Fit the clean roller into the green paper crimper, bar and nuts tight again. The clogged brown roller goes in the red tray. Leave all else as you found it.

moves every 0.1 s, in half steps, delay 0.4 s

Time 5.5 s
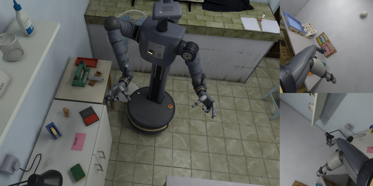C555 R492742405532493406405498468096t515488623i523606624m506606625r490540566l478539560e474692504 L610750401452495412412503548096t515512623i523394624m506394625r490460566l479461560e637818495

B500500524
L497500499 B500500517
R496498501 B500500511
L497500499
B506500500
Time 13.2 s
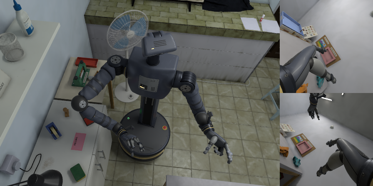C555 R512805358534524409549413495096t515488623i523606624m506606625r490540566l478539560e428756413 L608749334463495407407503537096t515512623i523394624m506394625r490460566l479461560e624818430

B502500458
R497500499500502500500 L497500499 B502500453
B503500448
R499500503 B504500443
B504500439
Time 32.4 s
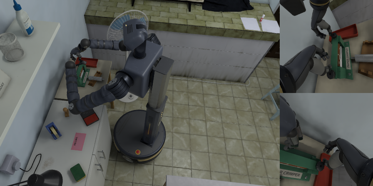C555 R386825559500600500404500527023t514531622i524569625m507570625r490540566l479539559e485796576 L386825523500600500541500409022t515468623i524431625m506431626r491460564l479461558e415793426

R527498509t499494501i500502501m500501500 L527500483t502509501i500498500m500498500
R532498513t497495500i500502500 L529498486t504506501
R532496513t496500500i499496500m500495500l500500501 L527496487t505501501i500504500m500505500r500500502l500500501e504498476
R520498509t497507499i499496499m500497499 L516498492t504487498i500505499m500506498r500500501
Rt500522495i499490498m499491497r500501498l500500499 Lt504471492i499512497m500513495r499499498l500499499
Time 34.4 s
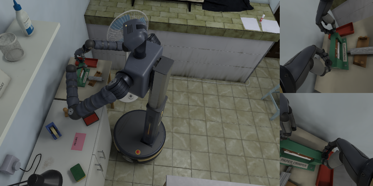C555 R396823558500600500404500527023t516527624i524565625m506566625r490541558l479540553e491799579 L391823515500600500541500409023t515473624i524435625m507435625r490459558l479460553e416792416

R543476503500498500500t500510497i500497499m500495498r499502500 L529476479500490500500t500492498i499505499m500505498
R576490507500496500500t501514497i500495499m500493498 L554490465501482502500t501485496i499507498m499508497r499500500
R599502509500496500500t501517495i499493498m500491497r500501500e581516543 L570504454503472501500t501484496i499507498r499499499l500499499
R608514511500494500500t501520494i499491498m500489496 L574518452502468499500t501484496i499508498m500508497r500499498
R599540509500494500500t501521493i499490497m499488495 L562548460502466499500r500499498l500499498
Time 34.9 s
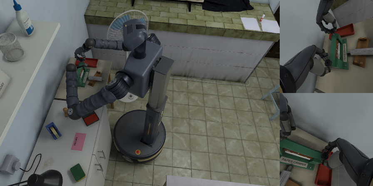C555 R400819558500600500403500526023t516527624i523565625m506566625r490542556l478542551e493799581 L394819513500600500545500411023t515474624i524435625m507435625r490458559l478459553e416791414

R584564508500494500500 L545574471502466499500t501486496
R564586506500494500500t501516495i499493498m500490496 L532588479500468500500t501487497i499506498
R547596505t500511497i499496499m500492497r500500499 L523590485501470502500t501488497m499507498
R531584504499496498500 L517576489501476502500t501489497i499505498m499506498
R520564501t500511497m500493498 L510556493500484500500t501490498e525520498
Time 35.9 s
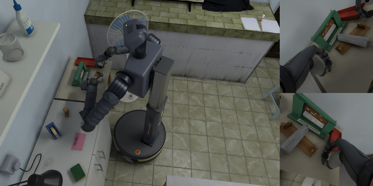C555 R434847561499600500402499518023t515528624i524565625m506566625r490543556l478542551e532808589 L415847499499600503581503442022t515473624i524436625m506436625r490457556l478458551e436807402

Rt500497500i500503500m500503500 Lt500503500i500497500m500497500
Rt500496500i500504500m500504500 Lt500504500i500496500m500496500
Rt500495500i500506500m500507500r500498504l500498504 Lt500504500i500494500m500493500r500501502l501502502
Rr500499504l500499503 Lt500503500i500495500r500502506l500501502
R500492500m500503500r500498507l501498506 L500490500i500496500r500502506l501502506
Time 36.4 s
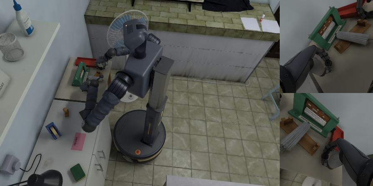C555 R434849561499600500402499518027t515525624i524567625m506568625r490543556l478542551e533808588 L415849499499600503581503442027t515476624i524433625m506434625r490457556l478458551e436808402

R500478500i500502500 L500470500500498500500r500500502l500501504
R498466501501500504500r500500503l500500503 L500442500500494500500t500496500i500501500m501501500r500500505l501501505
R497458502502500511500r500500502l500500502 L500416500499486498500t501490498i499504499m501504499r500500503l501500502
R496454501503498515500r500500502 L495404508497480499500t500497500i500501500m500501500r500501503l501500503e467496552
R494452502503496519500 L485406529497474499500t500502500i500500501m500501500r500500501e461498583
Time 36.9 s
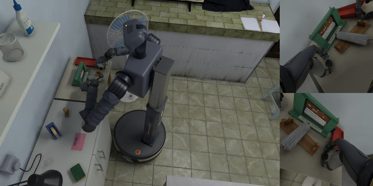C555 R434847561499600500402499518038t515520624i524573625m506574625r490541563l479539557e532808588 L415846499499600503582503442038t515480624i524427625m506427625r490459562l478461556e436807403

R491452501503496522500r500500502l501500501 L470424553499472498500r500500501l500500501e463498608
R489454502504496524500 L455458577499472498500
R486458504505496526500 L447484592497474499500
R479464504503496527500 L445496595497476499500
R473476503503496527500 L445500595500476500500
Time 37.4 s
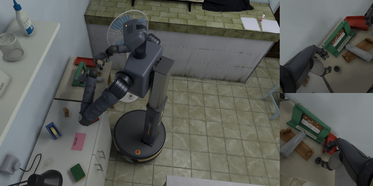C555 R432834561484599502403484516039t515520624i524574625m506574625r490541565l478539559e535806591 L412823505499600502591502460033t515477624i524428626m506429625r490460566l479461560e428806420

R467484505503496527500 L445502595500476500500
R464490507502498525500e501510490 L456512579500480500500
R461496506504498524500 L475532545501484502500
R463498505503496522500 L488546515501490502500t500496500i500507499m500504500e509504511
R466500503503496519500 L497542499
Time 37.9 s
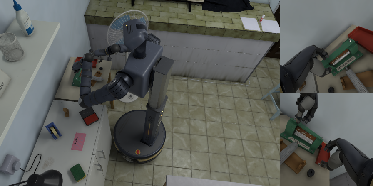C555 R424825563460592505409460511039t515520624i524574625m506574625r490541566l479539559e539807590 L397821530501600500598499482034t515478624i524428626m506429625r490460566l479461560e425802451

R475500502503498515500 L499528498t500496500m500504500
L500514500t500497500i500499500m500503500
Lt501487497i499506499m500505498r500500499l500500499
R500500500 Lt503471490i498514496m499512495r500500497l500500497
Lt504463483i497520493m499518492l501500497
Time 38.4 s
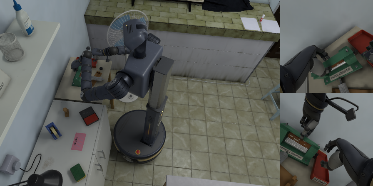C555 R414824564443582506418443507039t515520624i524574625m506574625r490541566l479539559e537810586 L393830536500600500600500490026t515475624i524434625m506433625r490460566l479461560e427803456

L499494498t504468487i498517494m499515494r500500497
L499482498t503470488i498518494r500500497l501499498
L500470500t503474490i498516495m499514495l500500498
L501464502t502478492i498513496m500511496r500500497l500500498
L502458499499500503500t502483495i498510497m500508497l500500498
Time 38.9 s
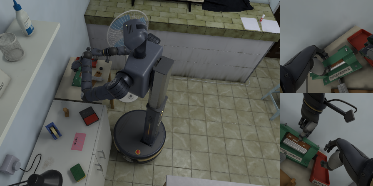C555 R414825564443582506418443508039t515520624i524574625m506574625r490541566l479539559e537811585 L393830536500600500599500490021t515471624i523434625m506434624r490460563l479461557e427803456

L501450497501500504500t501487497i499508498m500506498r500499497l500499498
L500454478502500511500t501490498i499506499m500505499l500499498
L498468442501500516500t501491498m500504499r500499498l500499498
L496484410500498519500t501491498i499505499r500499498e484512413
L494494396503500519500t501492498m500503498l500499499
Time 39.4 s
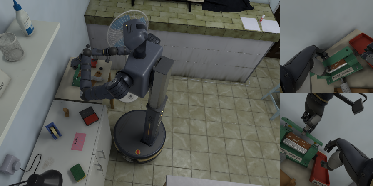C555 R414825564443582506418443508039t515520624i524574625m506574625r490541566l479539559e537811585 L393820536498600500599502490023t515472624i523435625m506434625r490460559l479460553e425800458

L493500395501500521500m500503499r499499499
L493502397500500519500i500505499r499499499
R496500491 L493500397500500519500t501490497i500506498m500505498
R488502470 L493500397501500521500t501488497i499507498r500499500e511488381
R475502443 L493500395503500519500t501487497i499508498m499507498e517476379
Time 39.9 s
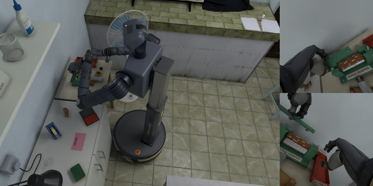C555 R414825564443582506418443508039t515520624i524574625m506574625r490541566l479539559e537811585 L391816513481598502598520491024t515473624i523435626m507434625r490458556l478458551e423803435

R464504419 L493502395502498518500t502483496i499509498m499508498e526470378
R459504405 L493502397500498519500t502481495i499510497e531462382
R458504403 L494500399500500519500t502483495i499508497e534448384
R462508420 L495498412501500516500t501486497i499507498m500505498e533442400
R468518451 L496500436502500513500t501489497i499505498m500504498
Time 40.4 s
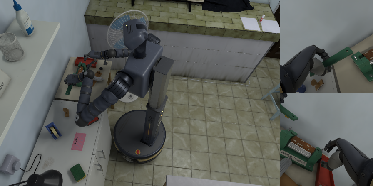C555 R409825553443582505418443508039t515520624i524574625m506574625r490541566l479539559e530816577 L389816485463593504592537491023t515473624i524436626m506435625r490457556l478458551e427799402

R478520481 L498500463t501490498i499505499
R491512497 L497500485499500503500t501491498m500503499
R498504501 Lt501490498m500504499
R501502502
L502498499t501491498i499505499
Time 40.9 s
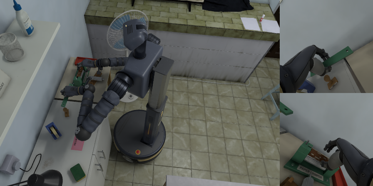C555 R399829536443582506418443508039t515520624i524574625m506574625r490541566l479539559e519822563 L387816465451587505587549492023t515474624i524435625m506435625r490457556l478458551e435786379

Li499504499m500503499
Lt501492498
Lt501493499i500503499m500502499r500500501l501500501
Ll501501501
R496506501 Lr500501502l501501501
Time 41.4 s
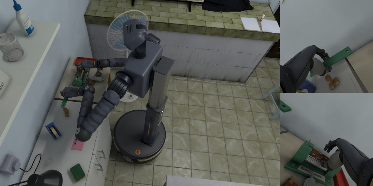C555 R399829536443582506418443508039t515520624i524574625m506574625r490541566l479539559e519822562 L387816464451587505586550491024t515474624i523435626m507435625r490457556l478458551e435786378

R487520502
R479530501t500504500i500494500m500495500 Ll500500501
R478532503i500491500
R482524502t500504500i500496500m500495500 Lt501494498
R491512501t500504500m500495500 Lr500500501
Rt500499500m500499500 Ll500500501
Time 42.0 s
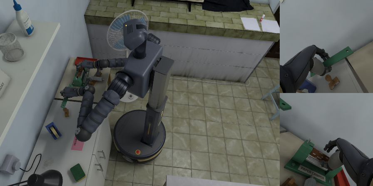C555 R397832536443582506418443508039t515520624i524574625m506574625r490541566l479539559e518822561 L387816464451587505586550491024t515474625i524435625m507434625r490458558l479459552e435786378

Rt501513497i499493499m500494498r500500498l500500499 Lt501490498i499504499m499503499
Rt502528490i498485496m499487494r500500497l500500497 Lt501485496i499507498m499506498r500500499l500500499
R501492502t504539483i497480493m499481491 Lt502480494i499509497m499508497r500499498
R501476502r500500497l501500497 Lt502481495l500499498
R500458500500502500500t505538483i498480493m499481492r500500497 Lt502482495r500499498
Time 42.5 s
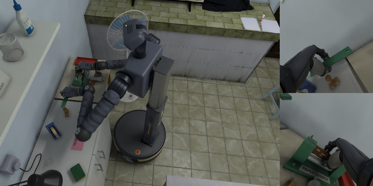C555 R394836536443582506418443508030t515524624i524569625m506568626r490541566l479539559e516823559 L387816464451587505586550491024t515474624i524435625m507435625r490458559l478459554e435786378

R501448497499508498500r500500497l501501498e479496501
R502446499498518494500t504535486i498481494m499483493r500500497l500500498e470498486 Lt502483496
R500448500497528488500t503531488i498484495m500486494l500500498e456492481 Lt501484496i499508498m500507498l501500499
R500452507497532485500t502526491i499487497m500488496r500501497l500500498e445482493 Lm500506498
R503466522497534485500t502523493i499488497m500490497l500501498e449478507 Lt501486496i499507498
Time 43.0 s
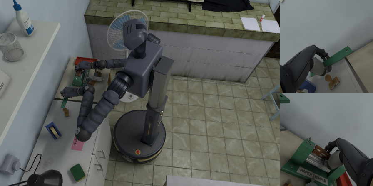C555 R394829536444583507418444510024t515527624i523566625m506566625r490540561l479539555e514822560 L387816464451587505586550491023t515473624i524435625m506435625r490457557l478458552e435786378

R505480537496534486500t501520494i499490497m500491497r500501498e461484502 Lt501488497i499506498m500505498
R509490547494534487500t501517495i499491497m500492497r499501498l500501499e468482506 Lt501489498i499505499m500504499
R511496553493534486500t501515496i499493498m500494497l500501499e473480513 Lt501490498
R510496556491534487500t501517495i499492498m500493497r500501499e474484505
R509496554492536488500t502524493i499489497m499490496e477490494 Lt501491498i499504499m500503498
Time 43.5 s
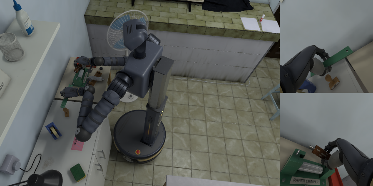C555 R395820540457589518418453533025t515526624i524566625m506566625r490541558l479540552e502818559 L387816464451587505586550491023t515473624i524435625m506435625r490457556l479458551e435786378

R509498551492534488500t502529490i498486496m499487495e477492491 Lt501493499m500503499l500500501
R511496553491534489500t503531488i498485495m499486494e478490493 Lt501494499i499503499m500502499r500501501
R512498554489534490500t503530489e477488494 Lr500501502l500501502
R510498556489534490500
R509498554489534490500 Lr500500502l501501502
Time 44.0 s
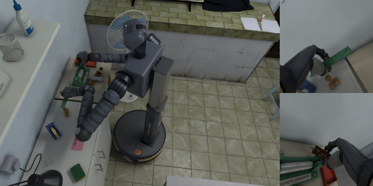C555 R398819555475594522429466562025t515526624i524566625m506566625r490542556l478541551e495814559 L387816464451587505586550491024t515474625i524435626m506435625r490457556l479458551e435786378

R510502548487534492500t502527490i499486496m500488495 Lt501492498
R507510541488534493500t502525491i499488496m500489496
R506522532488534493500t502524492 Li500504499m500503499r500500499l500500499
R504532521487534494500t502522493i498489497m500490497 Lt501490498i500505499m500504499
R502540513486534497500 Lt501489497i500506498m500505498r499499498l500499498
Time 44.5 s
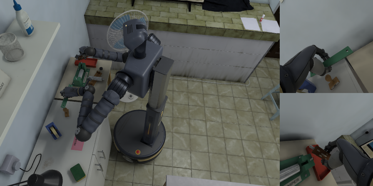C555 R402820571491598516453482586025t515526624i524566625m506566625r490542556l478541551e489811558 L387816464451587505586550491024t515474625i523435625m506435625r490458559l479460554e435786378

R502548506486534497500e483488492 Lr499499498
R501550502489530498500t502520494i499489497m499490496e486488504 Li499505499
R499544503492520498500e493494504 Lt501487497i499506499r500500499
R501532502494510499500t502522494e498496508 Lt501484496i499507498m499506498r500500499l500500499
R502514499e500496512
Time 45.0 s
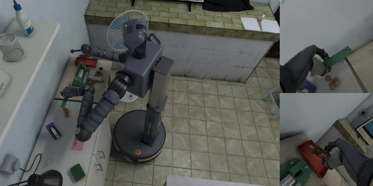C555 R403830576499600504483496598025t515526624i524567625m507567625r490542556l478541551e484809554 L387816464451587505586550491023t515474624i524435625m507435625r490457557l478459552e435786378

Rt502524493i498488497m499489496e502496511 Lt501486496
Lt501487497m500505498
Rt502522493i498489497m500490496 Li499506499
R500498500t502520494
Rt502519494i499490497m500491497
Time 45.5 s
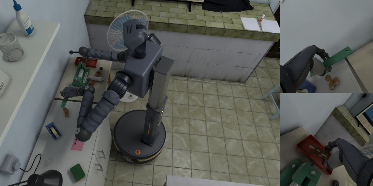C555 R403838576500600500493500600025t515526624i524566625m506567625r490542556l478541551e484807556 L387816464451587505586550491023t515473624i524435625m506435625r490457556l478459551e435786378

Lt501488497
Lt501490498i499505499m500504499
Rt502521494 Lt501491498m500503499
R500500500501500502500t503523493i498489497m499490496 Lt501492498i499504499
R498510501499500510500 Lt501493499m500502499r500500501l501500501
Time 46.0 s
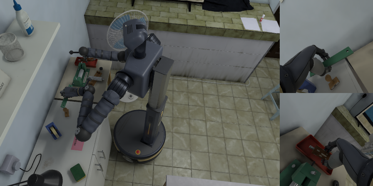C555 R403838576500600500493500600026t515526624i524566625m507567625r490542556l478541551e484807556 L387816464451587505586550491023t515473624i524435626m506435625r490457556l478459551e435786378

R498522504498498518500 Li499503499
R498532504499498517500i499488496 Lr500501502l501500502
R499534503 Li500503499
R500528500501500504500 Lt501494498l500501501
R500520500t502519494i499490497m500492497 Lr500500501l500501501
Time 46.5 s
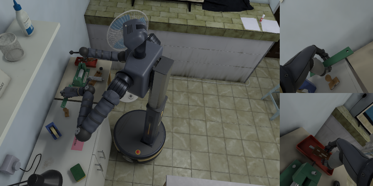C555 R402840576493600499492500600025t515526624i523566625m506567625r490542556l478541551e487809556 L387816464451587505586549491024t515474625i524435626m507435625r490457557l478459552e435786378

R500512500t501507498i499496499m500497499
R500506500t500499500i500501500m500501500 Lt501490498i499504499m499504499
Rt500498500i500502500m500502500 Lt502485496i499507498m499506498r500500499
Rt500497500i500503500m500503500 Lt502480495i499509497m499508497r500499498l500499499
Rt500497500i500504500m500504500 Lt502481495l500499498
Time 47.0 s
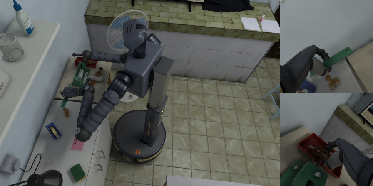C555 R401847576488599499492500600026t515526624i524566625m506567625r490542556l478541551e489812555 L387816464451587505586550491024t515474624i524435626m507435625r490458559l478460553e435786378

Rt500496500i500504500m500505500r500498503l501498502 Lt502482495r500499498
Rt500495500m500506500r500498506l500498505 Lt501484496m500506498
Rm500506500r500498506l500498505 Lt501486496i499507498
R501500502t500494501m500507501r500500503 Lt501486497m500505498
Rt500493501r500500502l501500502 Lt501487497i499506498l500499499
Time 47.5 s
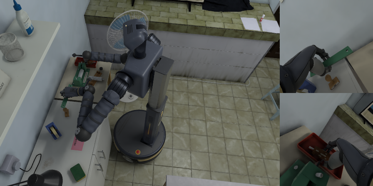C555 R401848576488599499492500600031t515524624i524571625m506569625r490542556l478541551e489812555 L387816464451587505586550491023t515473624i524435625m506435625r490457557l478459552e435786378

R503500501t500492501m500508502r500500502l501500502 Lt501488497r500500499
R503500501m500508502 Lt501489498i499505499m500504499
Rt500491501m500509502r500500502l500500502
Rr500500502
R500498500t500490501 Lt501491498i499505499m500503499
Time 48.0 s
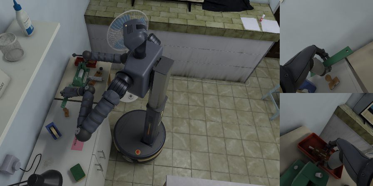C555 R401847576488599499492500600033t515524624i524573625m506570624r490540563l479539557e489812555 L387816464451587505586550491023t515473624i524435625m506435625r490457556l478458551e435786378

R500482500t501489501m499509501l500500501 Lt501493498i499504499r500500501l501501501
R500460500500498500500t501488501m499510501 Lt501495499i499503499m500502499r500500502l501501502
R502452496500488500500 Lt500496499m500501499r500501503l501501503
R506454491502476499500t500498499i500503500m500499499 Lt500494499r500501503
R508466487502468499500t500504499m501496499 Lt500491498i500504499m500503499
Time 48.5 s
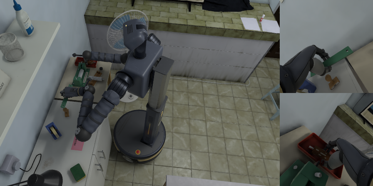C555 R402846577488599499492500600038t515521624i524573625m506574626r490540566l479539559e489812555 L387816464451587505586550491024t515474625i524435626m506435626r490457556l478458551e435786378

R509476485502464499500e523504528 Lt501488497i500505499m500504499r500500499
R509480485502462499500t499504500 Lr500499498l500500498
R509480485503462501500m500499500 Lr500499497
R509480485503464501500e524498537 Ll500499498
R509480485502462499500e523494540 Lt501490498
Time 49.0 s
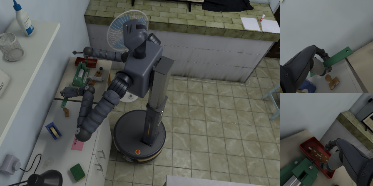C555 R403836574489599498473499596046t516515624i524575625m506578625r490540566l479539560e493812560 L387816464451587505586550491024t515474625i524435625m506434625r490458560l478459554e435786378

R510482486502462499500e524496532
R511484483503462501500e524498525 Lt501491498
R510486482503462501500e524498525 Lt501492498
R510486482503462501500 Li499504499m500503499
R511488483501464502500
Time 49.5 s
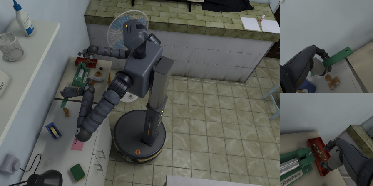C555 R405830570491600497440496580043t515518624i524576625m506576625r490540566l479539560e499812569 L387816464451587505586550491023t515473624i524435626m507434625r490457557l478458551e435786378

R512488482501464502500 Lr500500501l501501501
R511490481501462502500 Lt502490498i499505499m499504499
R511492481501462502500 Lr499500500
R513494480501462502500 Ll500499499
R513496480501462502500 Lt501491498r500499499
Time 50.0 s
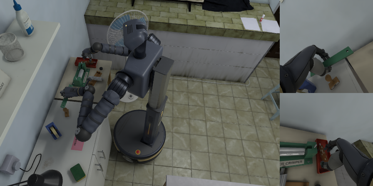C555 R408827564491600497414494551043t515518624i524576625m506576625r490540566l479539560e505811576 L387816464451587505586550491024t515474624i524435626m507434625r490457557l478458551e435786378

R513498480501462502500
R514500477501462502500 Lt500492499i500504499m500502499
R514498477501462502500 Lr500501501l500501501
R514498477501464502500 Lt500493499
R514500477501464502500 Lt500494498i499503499m500502499r500501502l501501502
